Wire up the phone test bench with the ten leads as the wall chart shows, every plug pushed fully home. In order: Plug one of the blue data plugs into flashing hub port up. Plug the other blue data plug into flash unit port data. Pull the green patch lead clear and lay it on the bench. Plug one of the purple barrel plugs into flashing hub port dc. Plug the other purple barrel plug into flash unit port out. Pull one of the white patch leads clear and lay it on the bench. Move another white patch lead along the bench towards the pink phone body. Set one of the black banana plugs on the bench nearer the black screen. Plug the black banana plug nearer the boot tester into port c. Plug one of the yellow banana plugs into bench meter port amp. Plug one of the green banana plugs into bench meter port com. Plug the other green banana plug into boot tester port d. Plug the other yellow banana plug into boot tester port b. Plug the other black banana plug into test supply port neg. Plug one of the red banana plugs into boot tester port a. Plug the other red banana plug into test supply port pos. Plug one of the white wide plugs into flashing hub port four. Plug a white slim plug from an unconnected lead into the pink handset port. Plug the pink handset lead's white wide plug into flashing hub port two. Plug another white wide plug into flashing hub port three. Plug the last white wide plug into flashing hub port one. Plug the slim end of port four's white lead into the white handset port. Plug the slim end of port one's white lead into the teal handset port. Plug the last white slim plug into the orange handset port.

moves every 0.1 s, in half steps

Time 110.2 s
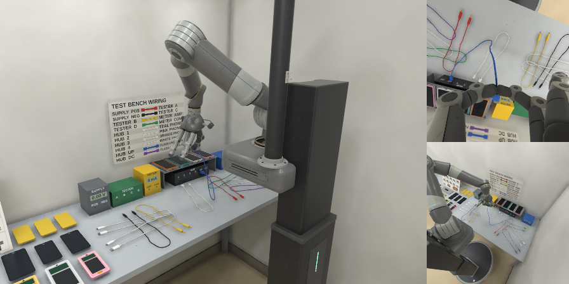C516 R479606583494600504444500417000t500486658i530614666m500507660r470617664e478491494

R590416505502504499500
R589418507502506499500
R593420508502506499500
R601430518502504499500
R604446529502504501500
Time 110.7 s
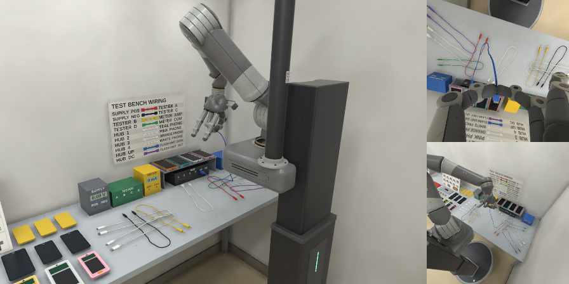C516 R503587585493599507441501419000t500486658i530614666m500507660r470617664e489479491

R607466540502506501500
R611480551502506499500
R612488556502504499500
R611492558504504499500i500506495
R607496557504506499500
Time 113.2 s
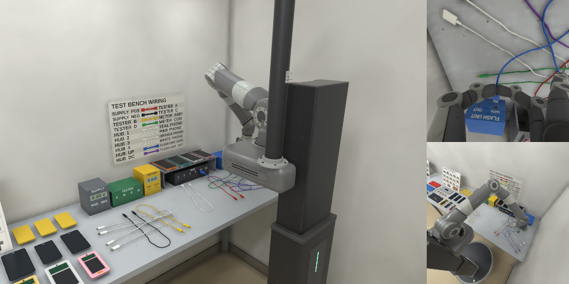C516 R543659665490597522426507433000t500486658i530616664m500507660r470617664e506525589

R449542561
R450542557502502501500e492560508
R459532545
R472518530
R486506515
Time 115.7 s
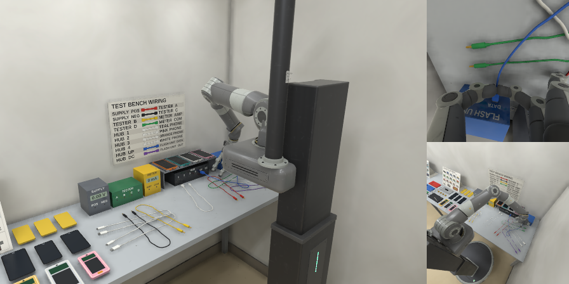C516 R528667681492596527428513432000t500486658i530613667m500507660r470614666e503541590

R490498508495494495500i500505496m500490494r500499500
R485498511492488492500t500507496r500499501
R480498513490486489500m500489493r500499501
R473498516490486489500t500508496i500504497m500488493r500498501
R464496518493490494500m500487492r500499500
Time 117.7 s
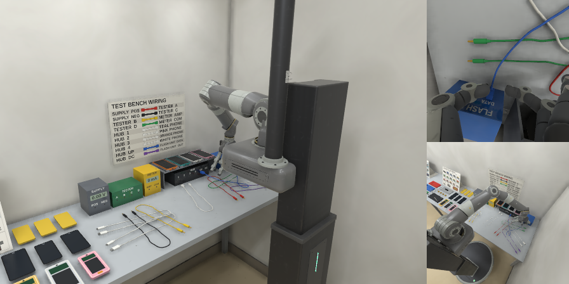C516 R525666680498598518437513423029t500472658i530625656m500524660r470622659e500544589

R510474478500500500500t500497500r500503497
R500466452496502499500t500501500
R483464431494504500500
R460474413489508501500t500503500
R445486401485510500500
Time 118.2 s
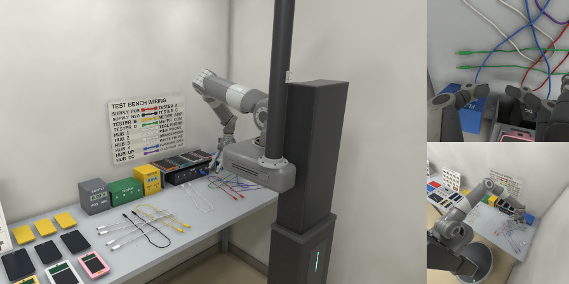C516 R521658663498599513434509426028t500473657i530625656m500524660r470622659e493532582

R440494398485508500500
R438498395485508502500
R438504395484510504500
R438512397484510504500
R445520407485508502500e469494459
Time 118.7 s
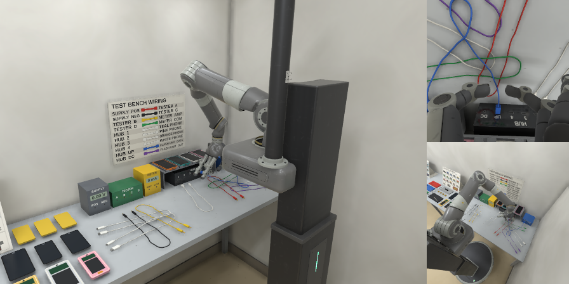C516 R506658637496600502428499431027t500473657i530625656m500524660r470622659e482522568

R452524421487506503500
R467522444491504502500
R480518464
R490510481
R497504495498500501500
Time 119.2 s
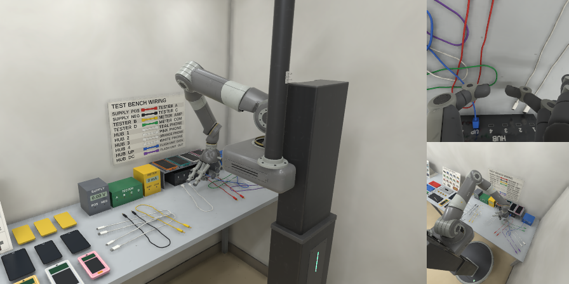C516 R497663622495600496426494433027t500474657i530625656m500524660r470622659e477523562

hold
hold
R501510498t500503500m500496500r500502498
R501524496t500504500m500495500
R501540498m500495500
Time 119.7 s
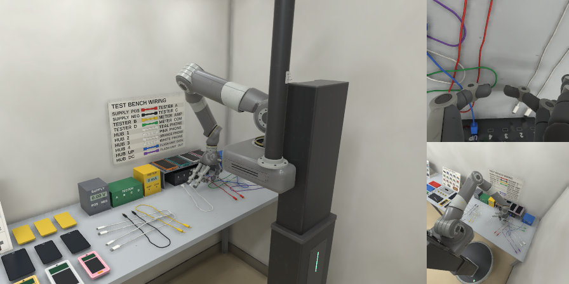C516 R497667622494600495426493434021t500476658i530625656m500520660r470621660e477525563

R500546500t500504500m500496500r500503497
R502540499
R501528498t500503500
R500514500t500500499i500499501m500497499r500503497
R500504500t500502500i500500501m500499500r500504496
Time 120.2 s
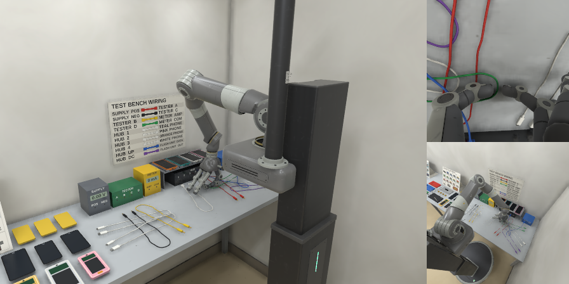C516 R498675622495600495426493434014t500480657i530625657m500517660r470621661e478531566

R498504499500500500500t500500501i500499501m500498499r500504497
Rt500502500i500495504m500495498r500501499
Rt500504499i500492506m500491496r500496503
Rt500505498i500493506m500492496r500492506
Rt500505499i500495504m500494498r500492506
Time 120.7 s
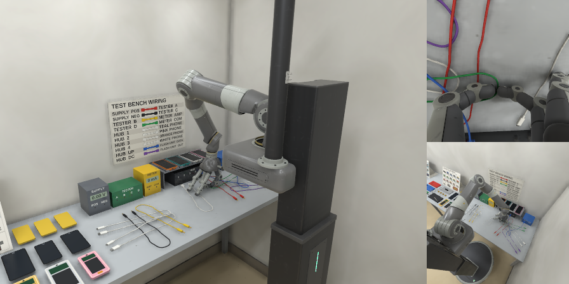C516 R498675622495600496425493434003t500482656i530613666m500509656r470618663e477531565

Rt500505499i500496502m500496499r500492506
Ri500496503m500497500r500492505
Rt500504499i500496502m500497500r500492505
Rt500504499i500494504m500496499r500492505
Rt500505499i500497502m500496499r500492505
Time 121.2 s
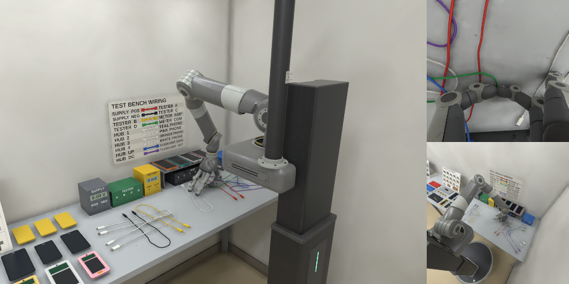C516 R497675622494600495426492434000t500486656i530608670m500506656r470608669e478531566

R502502501m500495499r500492505
Rr500492504
R504502501t500505498m500494498r500493504
Rr500493504
Rt500505498r500492504
Rm500494497r500493504
Rt500506498
R502500501t500506497m500492496r500493504
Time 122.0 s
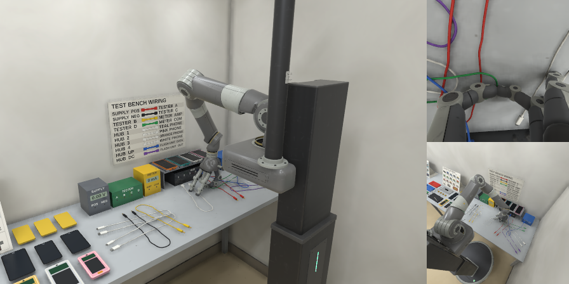C516 R497675622493600495426492434000t500488657i530608671m500505658r470605671e478531566

R495490495t500507496m500490495
R485478486t500508496r500494503
R476470473501496498500r500496502
R470470463m500489494r500497501
R467472460500496500500r500497501
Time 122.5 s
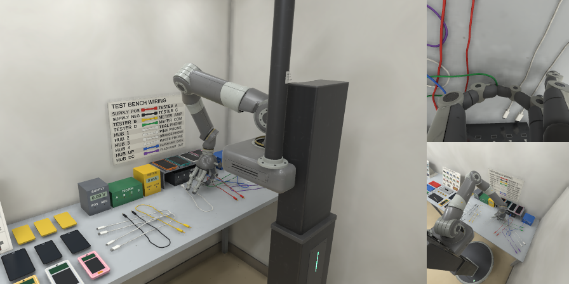C516 R492669615494600495427492432000t500488658i530606672m500506658r470597675e475525560

R467474458500496500500r500497501
R470476457500496500500r500498501e481476454
R470478455498496499500e484478457
R471480453498494499500e490474460
R473480454e492472459
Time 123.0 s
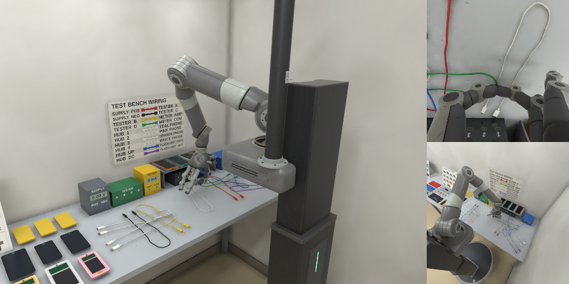C516 R483662603495600495430492429000t500488658i530606672m500506658r470595676e471517548

R475480452500496500500e492474459
R476482450498496501500e494474461
R478484449498496501500
R482486448498496499500
R485490447500496500500
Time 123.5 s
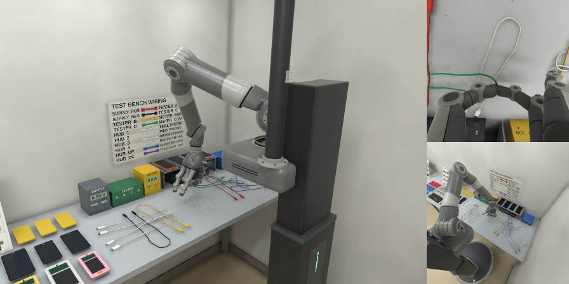C516 R477658589494600494433492426000t500488658i530606672m500506658r470595676e469510536

R487492445500496500500
R492494442498494499500
R495498441498494501500
R496504443499496502500
R496508445500496500500
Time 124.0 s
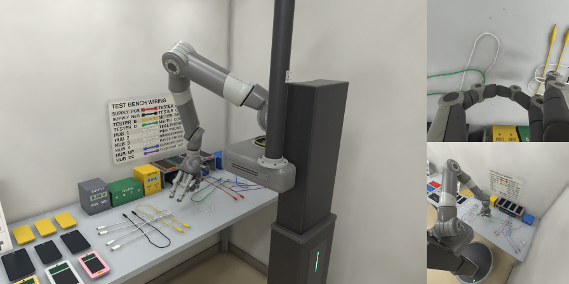C516 R475657572494600493436491423000t500488657i530606672m500506659r470595676e470505527

R496512443498496499500
R500518444498496499500t500506496i500499500m500491495r500496501
R501522447499496502500t500502499i500496502m500497499r500492503e491510473
R503526449499496502500t500500499i500502498m500501500r500499500e488516474
R501530449498496499500t500500499i500510493r500510496e489518480
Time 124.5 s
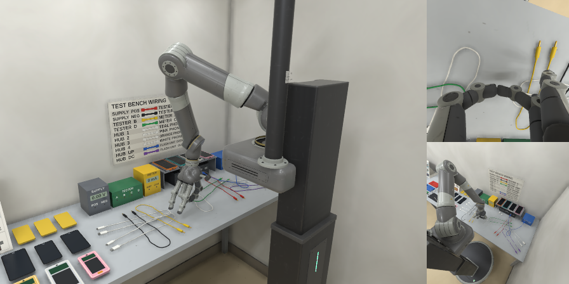C516 R475663557494599492440490421000t500487658i530599676m500507659r470591678e467506520

R502530453498496499500t500500499i500515491r500515493
R502528459i500514491r500513493
R502522468500498500500i500511492r500509495
R501512482r500506497
Rt500501499i500504497r500504498
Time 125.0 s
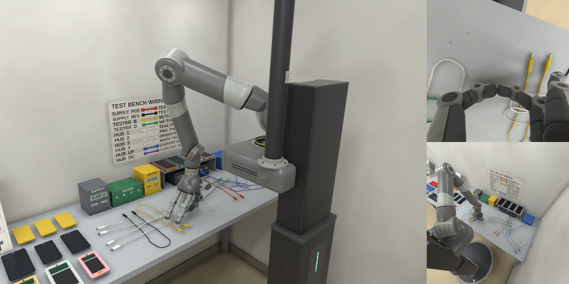C516 R475669549494600492441490420000t500487657i530611668m500507659r470609669e465510516

Rm500498500
Ri500505496r500501499
R501498502
R501488511t500498500i500505496m500504500r500505497
R500476523t500491501i500505496m500512501r500511492
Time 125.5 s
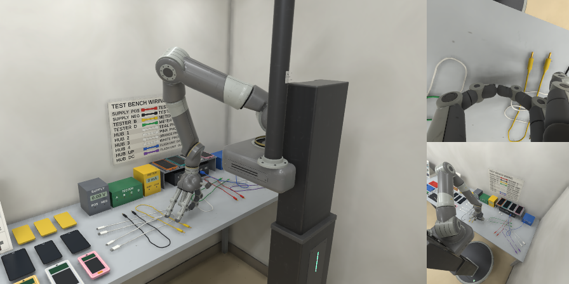C516 R475668550494599492441490420000t500486657i530614666m500508659r470611667e466509516

R499460543t500487502i500505496m500517501r500513490
R500452564502502501500t500488501i500505496m500514501r500510492e518468519
R500460581502504499500i500505496
R499478591503504497500t500497499i500505496
R499504591505502495500i500505495m500501500
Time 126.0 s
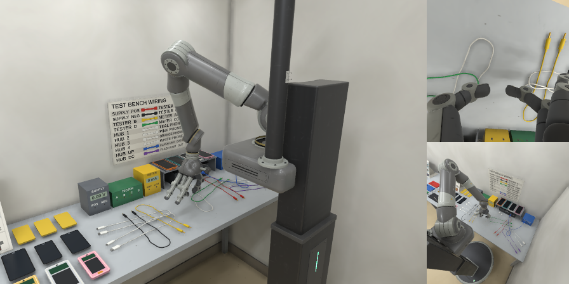C516 R475658571495600494439492421028t500473658i530621660m500525660r470625657e469504524

R500522581505502497500
R500526558502502499500i500504496
R501522535
R500514516
hold
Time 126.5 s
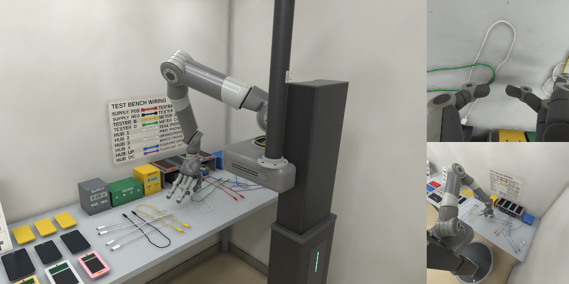C516 R475664583497600495439494421029t500473658i530621661m500525660r470625657e467512532

hold
hold
R506500500502490501500t500505500i500504496m500494499
R513502499502476501500
R516502500500460500500m500495500e497508497
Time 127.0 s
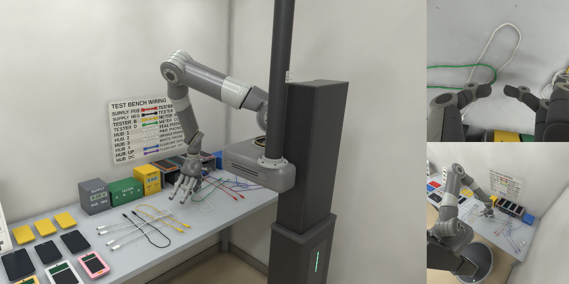C516 R477664582497600496449495414020t500476658i530620661m500520660r470625657e467512532

R523502500500446500500t500503500i500504496m500496500
R525504498500438500500t500503500
R527506499501434498500t500503500
R527508501501432498500t500500499i500504496m500497499r500499500
R523512500500434500500t500502500i500505495m500499500r500499500e491518496
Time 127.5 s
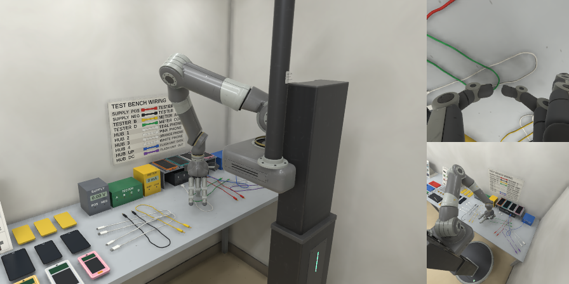C516 R484665582501600495509495401014t500479658i530619662m500516660r470623658e466515532

R517518498500436500500t500502499i500504496m500497499r500499501e487526493
R509524498502440501500t500501500i500506495m500501500r500502499e487528493
R502528501502456501500i500505496
R498530499500474500500i500505496m500502501
R500530500500488500500
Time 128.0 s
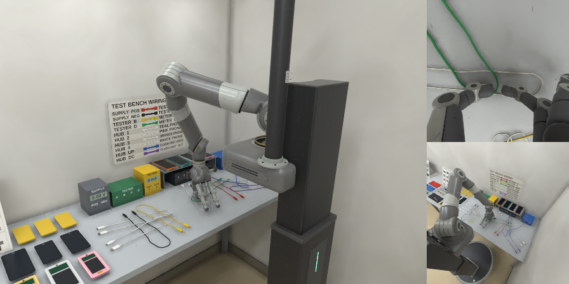C516 R486673582503600496549495413013t500480658i530624658m500517660r470624657e463523531

R500524500t500504500i500501499m500496500
R500512500t500505500m500495500
R500504500500500500500t500505500m500495500
Ri500502498m500495500
Rt500503501m500495500
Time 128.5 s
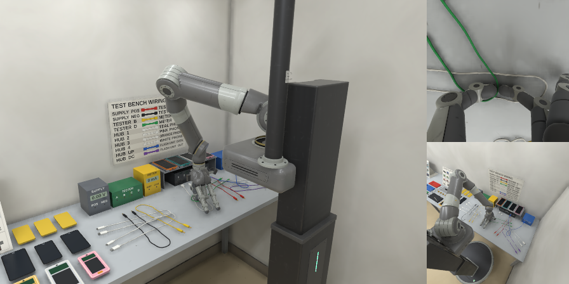C516 R485675582502600496550496413002t500486657i530623659m500511660r470624658e462525532

Rt500503501m500495500
Rt500503501m500495500
Rt500504501m500495500
Rt500504500m500494499
Rt500501499m500496498
Rt500504497i500499500m500492495r500498502
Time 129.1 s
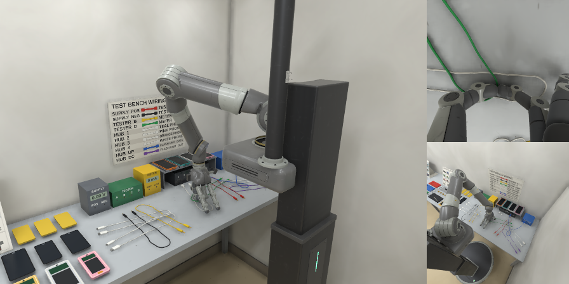C516 R486675582502600496550496413000t500488658i530622659m500508661r470624658e463525532

Rt500507496i500496504m500488493r500494505
Rt500508496i500493506m500487492r500490508
R501500498t500509495i500494505m500484490
R497492495500506500500t500513492i500494504m500478485r500492506
R494484492498512499500t500514491i500495504m500477484r500492505
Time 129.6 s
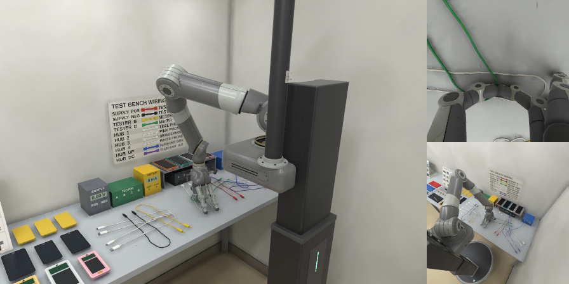C516 R485674582502600496548496412000t500488658i530612667m500507661r470614666e463524532

R488484489498524499500i500497502r500492505
R485490486498534499500r500492505
R486494482496538499500i500499500r500492505
R487498480496540499500i500498501
R489500480498540499500i500496502
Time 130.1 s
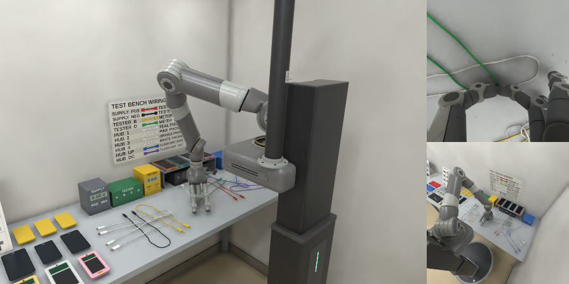C516 R482672577501600493518493402000t500488658i530607670m500507661r470601674e464520531

R491498479496538499500i500494503e501494496
R491498479496538501500i500494503
R491500479498540501500i500494503
R491500479498540501500i500494503
R489500479496538501500i500495502
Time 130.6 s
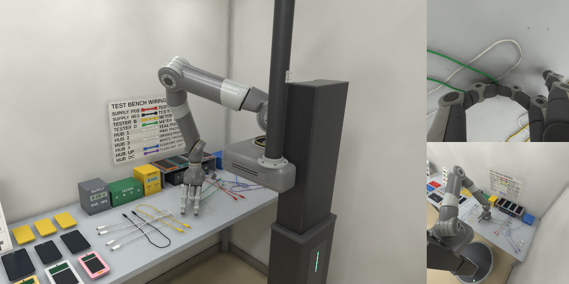C516 R479672571498600491480491403000t500488658i530599675m500507661r470600675e465517532

R490500477496534501500i500496502
R490500475498526501500
R489500470500514500500
R488500468500504500500i500499500
R490500468
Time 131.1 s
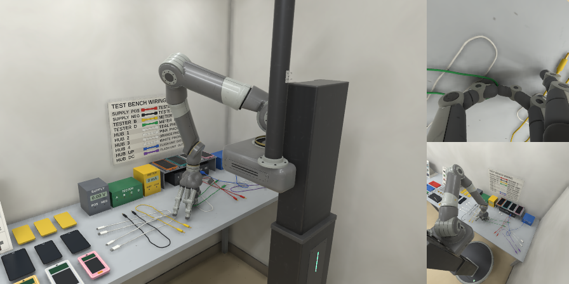C516 R476672564495599490460489409000t500488658i530595676m500507661r470600675e466514530

R491500473e497498479
R494500484m500477484e498500485
Re499500496
hold
hold
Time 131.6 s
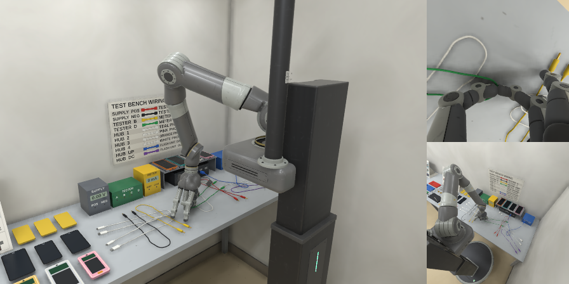C516 R474672560495599490461489409000t500488658i530594676m500507661r470600675e465514527

hold
hold
hold
hold
hold
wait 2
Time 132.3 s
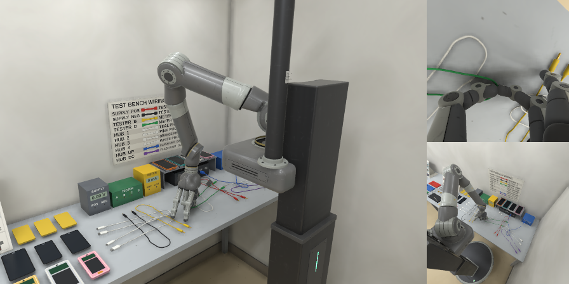C516 R474672560495599490461489409000t500488658i530594676m500507661r470600675e465514527

hold
hold
hold
hold
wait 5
R501484504
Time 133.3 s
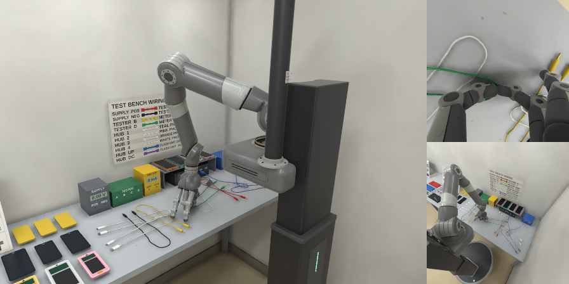C516 R474672560495599490461489409000t500488658i530594676m500507661r470600675e465514527

R504466509
R505454514500502500500
R506450516
R506448518
R508448518501502498500e518464486
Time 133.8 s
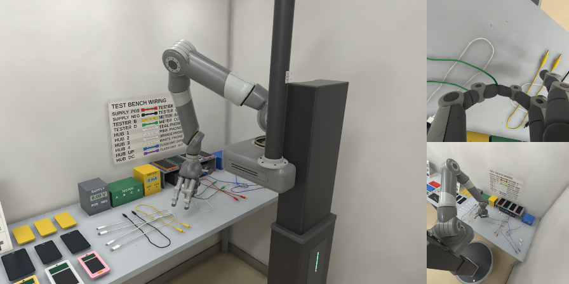C516 R476658564495599490460489409000t500488658i530594676m500507661r470600675e470503526

R510448519e517466484
R507448520
R507450522
R510450523501502498500
R512450524
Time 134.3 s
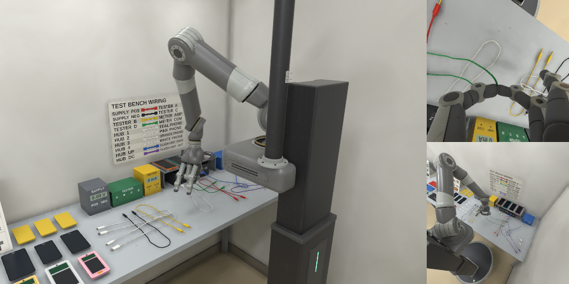C516 R478643570495599491458490410000t500488658i530594676m500507661r470600675e476493523

R510450523
R510452525500502500500
R509452527
R511452528
R511452528502502499500
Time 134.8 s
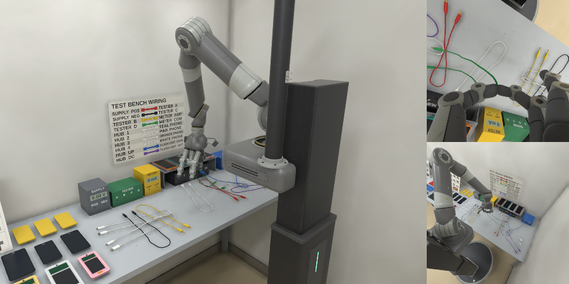C516 R481630578495599491457490410000t500488658i530594676m500507661r470600675e482485522

R511454528
R511454528
R513454528
R513454530501502498500
R513454530
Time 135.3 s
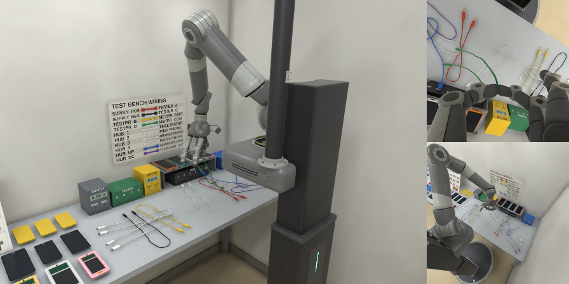C516 R484618585496600492456491411000t500488658i530594676m500507661r470600675e488479521

R513456530
R515456531500502500500
R516456533
R516456533501502498500
R516458533
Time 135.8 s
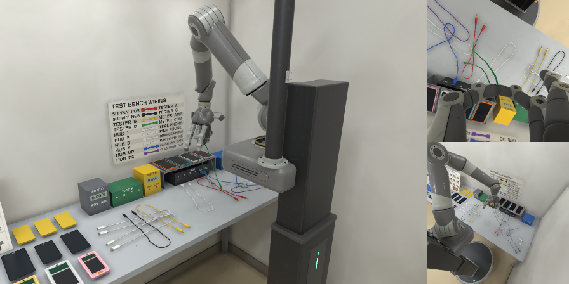C516 R489604595496600492455491411000t500488658i530594676m500507661r470600675e493475522

R515458531
R515456531502502501500
R515454529
R513452528
R514454526501502498500
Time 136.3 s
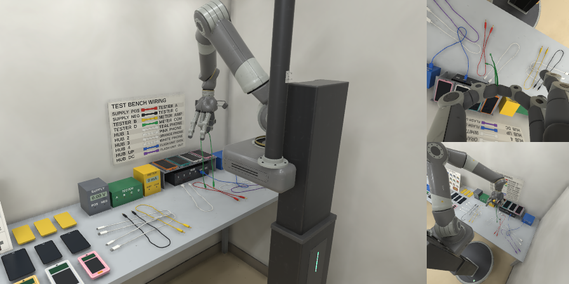C516 R493591603496600493454492412000t500488658i530594676m500507661r470600675e498472523

R514452526
R512452524
R513452522
R511458520
R509466515
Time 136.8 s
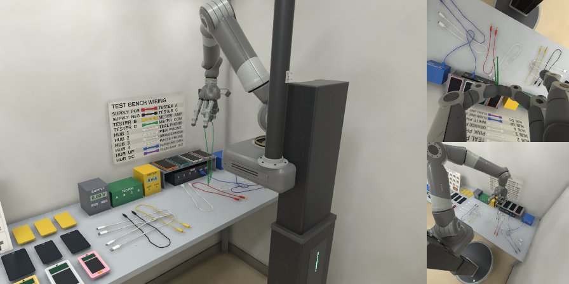C516 R497578609497600493453493412000t500488658i530594676m500507661r470600675e502469524

R504480509
hold
hold
hold
hold
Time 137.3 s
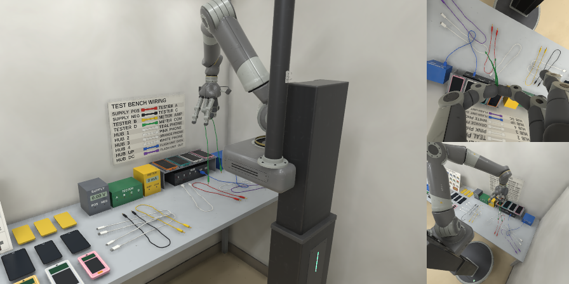C516 R497577610497600493453493412000t500488658i530594676m500507661r470600675e503468524

hold
hold
hold
hold
hold
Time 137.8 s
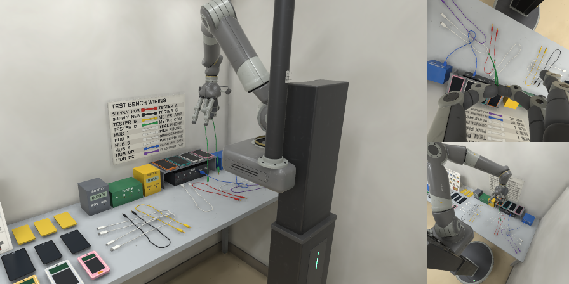C516 R497577610497600493453493412000t500488658i530594676m500507661r470600675e503468524

hold
hold
hold
hold
hold
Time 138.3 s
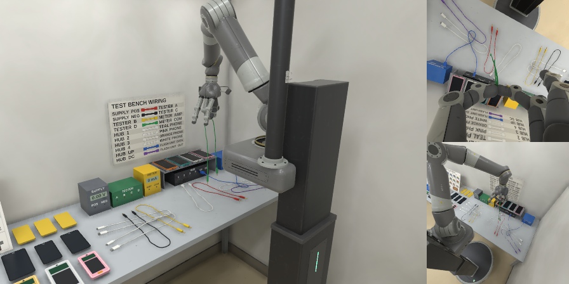C516 R497577610497600493453493412000t500488658i530594676m500507661r470600675e503468524

hold
hold
hold
hold
hold
